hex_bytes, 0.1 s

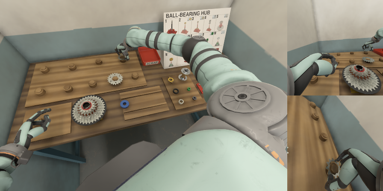R -102 523 600, 1 100 1, -76 0 65, 29, tips 13 12 91, 13 70 92, 5 38 53. L -294 439 151, 46 71 54, 61 19 -77, 0, tips 28 -65 80, 24 -92 101, 4 -34 54. Base. Camera 577, 4 84 53, 100 -5 0

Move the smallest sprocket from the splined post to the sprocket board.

800800800800800800D1E800800800800800800800800800800800800800800800FFF800800800800800800800800800800800800
